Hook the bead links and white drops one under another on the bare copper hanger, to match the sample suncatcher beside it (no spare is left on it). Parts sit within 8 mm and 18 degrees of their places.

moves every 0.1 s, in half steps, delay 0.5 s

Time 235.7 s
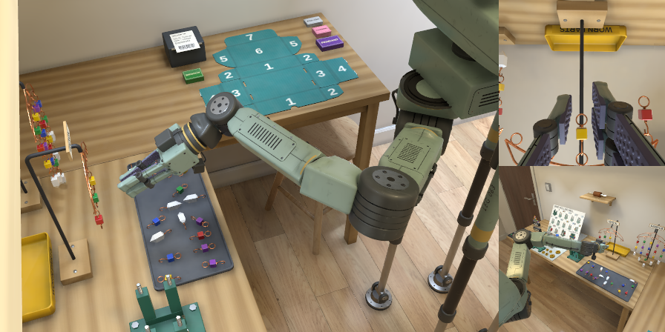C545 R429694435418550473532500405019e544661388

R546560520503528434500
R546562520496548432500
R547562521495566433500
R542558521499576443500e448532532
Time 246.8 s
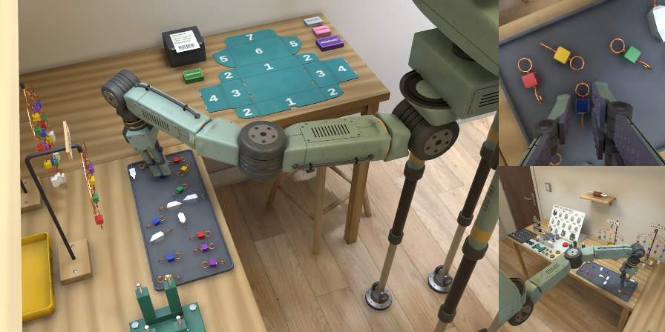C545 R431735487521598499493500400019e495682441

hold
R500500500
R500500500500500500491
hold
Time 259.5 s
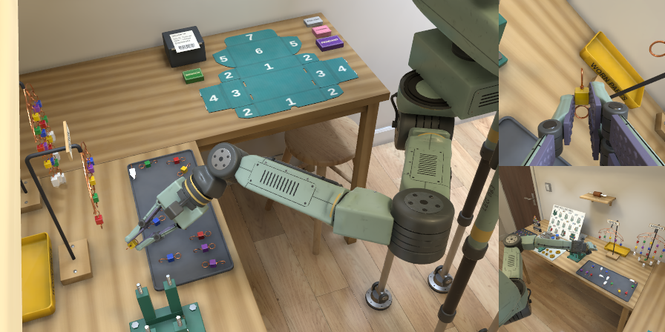C545 R433710411420553473443444560013e558667380

R490494498474502513500
R492496497487500507500
R492496497494500503500
R492500497
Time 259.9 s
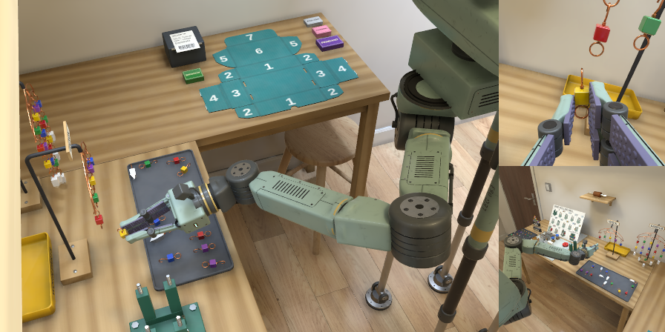C545 R430706412407518469466482592013e557670380

hold
R499500499
hold
hold
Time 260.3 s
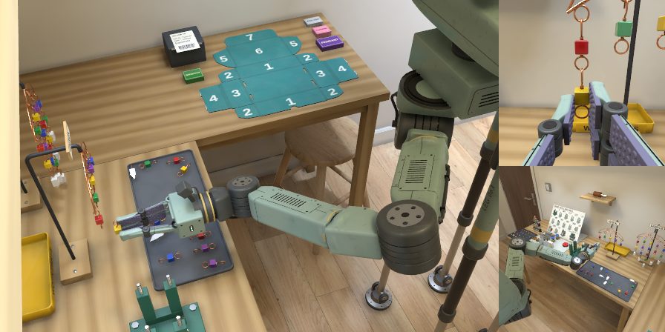C545 R427704412405500469469500595013e554674380

R496498498
R492494497
R487494495
R486496497
R486498497
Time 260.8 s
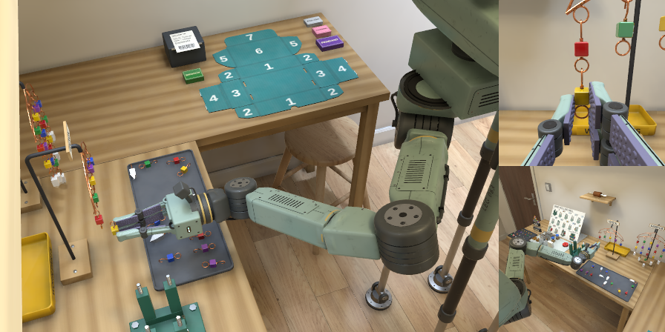C545 R426704411405500469469500595013e554674380

R487500495
R490502495
R492506497
R494510500
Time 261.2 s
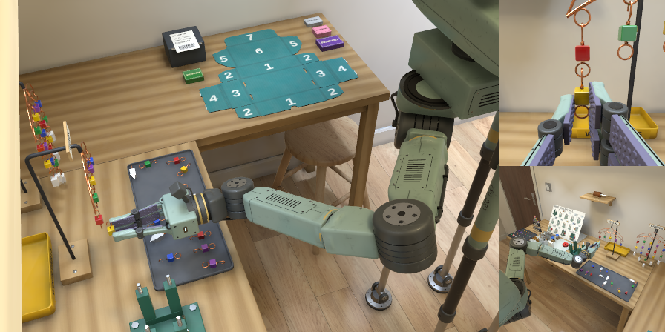C545 R424703411405500469469500595013e552674381

R497510500
R500506500
hold
R500502500
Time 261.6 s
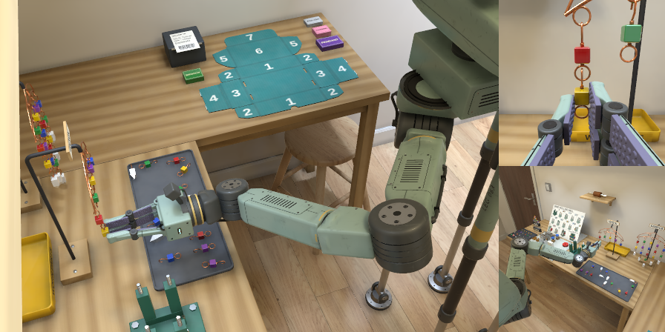C545 R422704410405500469469500595013e551674381

hold
R500500500501500499510
R500500500501500499506
hold
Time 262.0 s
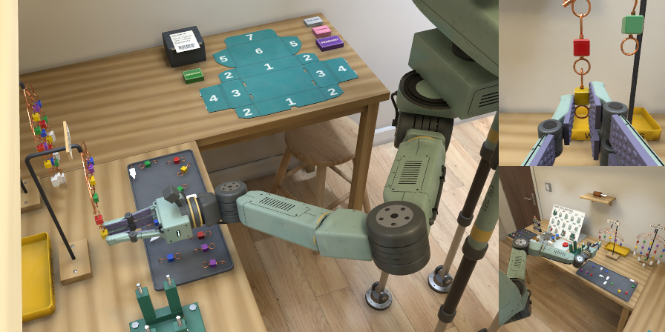C545 R421705410405500469469500595013e551675381

hold
hold
hold
R503500500
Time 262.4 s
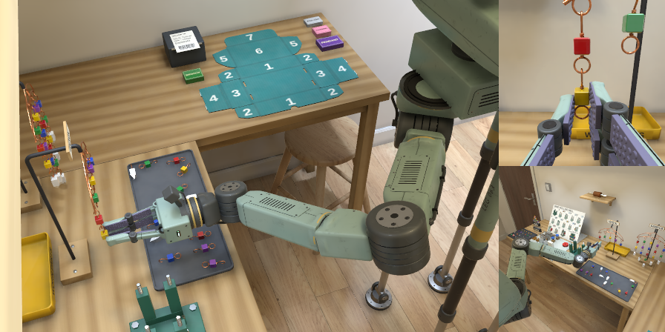C545 R421705410405501469469500595016e551675381

R511500503
R518498505
R520498506503498497500
R521500508507498493500
R524502508519496485500
R527504511533492477500
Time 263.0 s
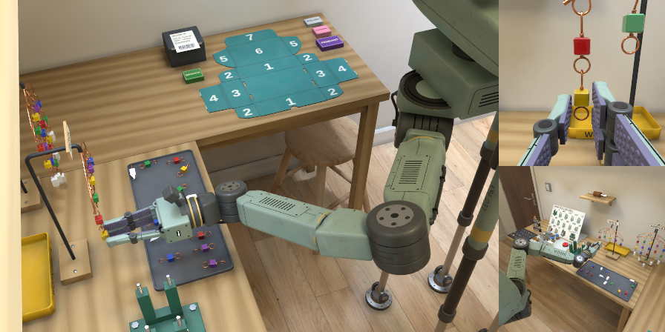C545 R422706410405501469469500595019e551675381

R528506512548484472500
R526508514559474466500
R526512514569464465500e484456518
R528516515575454465500e471474519
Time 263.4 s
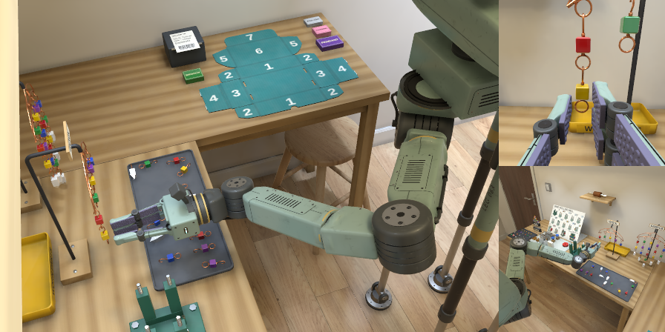C545 R426705411405504468468498595019e553674380

R528520515573444464500
R528522518570436461500
R528522518562430461500
R528524515555426459500e430506536
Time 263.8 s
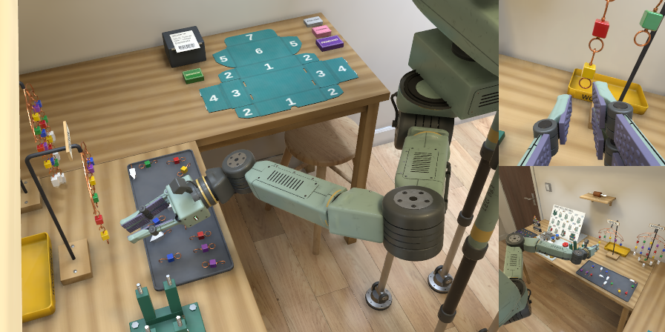C545 R431707413413533464455475586019e555665382

R526524514545422457500e425508543
R526524514539420457500e429510545
R526526514529420461500
R528526512521418467500
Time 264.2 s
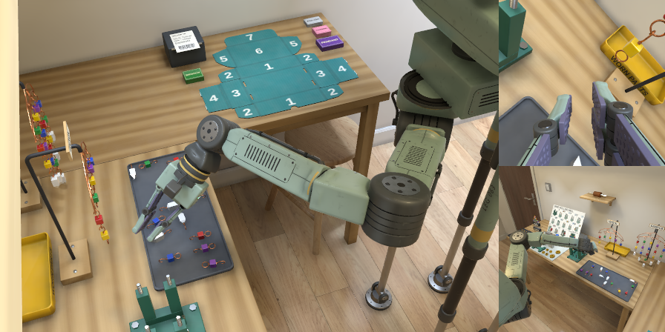C545 R437710417441572463420455540019e546663386

R529526514513416479500e471500525
R531528512506416489500e494486511
R534524512503418494500e506494497
R532526514501416499500e512506486
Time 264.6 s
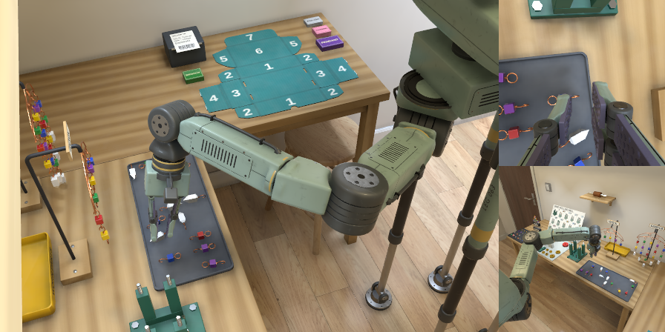C545 R444715420491597475407483468019e528665396

R532526514500416500500e519510479
R534524512500420500500e525506477
R532522511500430500500e528504477
R528522509500440500500e526506478
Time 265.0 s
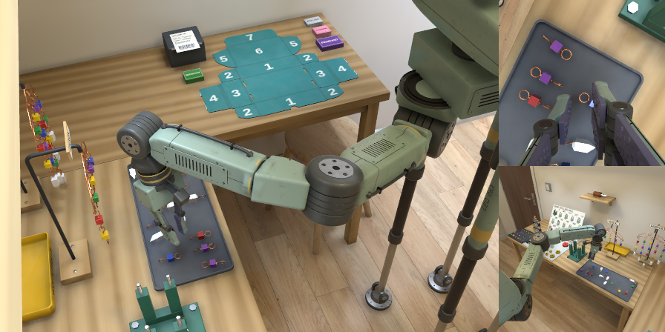C545 R449720423515598486436499423019e525665399

R521520508500454500500e522506482
R515518508501466499500e516504488
R510516505501480499500
R506514503500492500500
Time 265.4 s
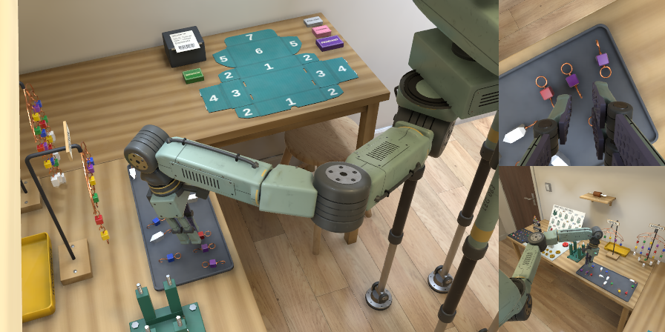C545 R457726426521598499498500400019e530667394

R503512500
R501512499
R500510500
R500506500
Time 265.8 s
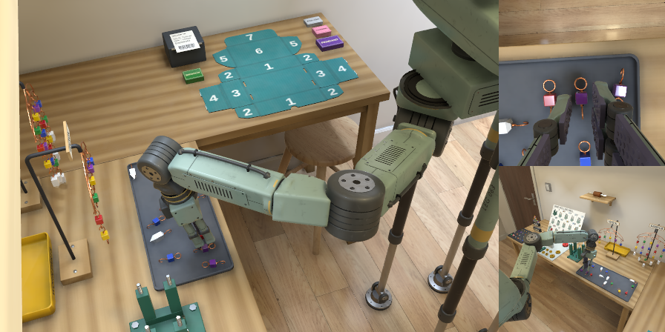C545 R461730428520598505527500404019e533667392

hold
hold
R500506500501498501500
R499512499
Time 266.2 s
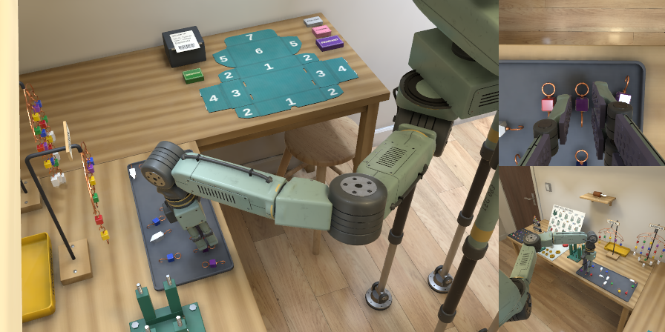C545 R462733428520598506531500405019e534669391

R499520499
R500522500
R500520500
R500514500
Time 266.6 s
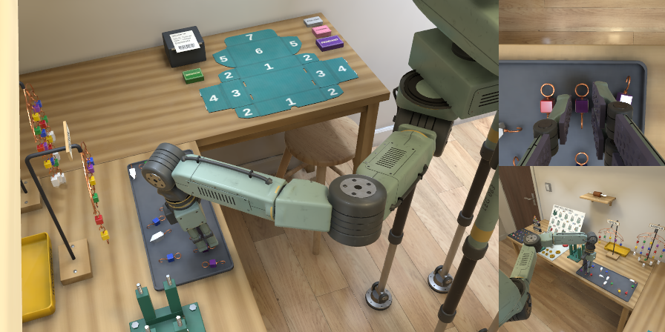C545 R462734428520598506531500405019e534669391

R500508500
hold
hold
R500500500500500500491
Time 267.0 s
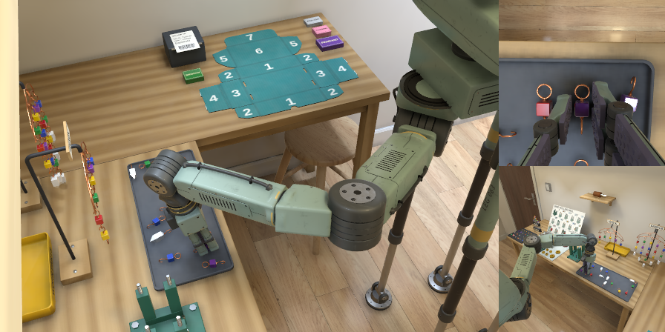C545 R462738428519598507532500405019e534671390

hold
hold
hold
R500500500500500500495
hold
